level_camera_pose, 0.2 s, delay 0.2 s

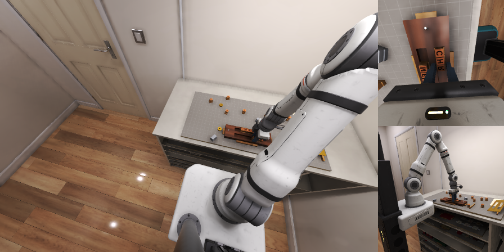R 390 672 343, 0 100 0, -26 0 -97, 26. Base. Camera 1574, 0 84 54, 100 0 0
R598668336500600500474500403026 B500500500

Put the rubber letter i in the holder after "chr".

R599663337500600500474500404032
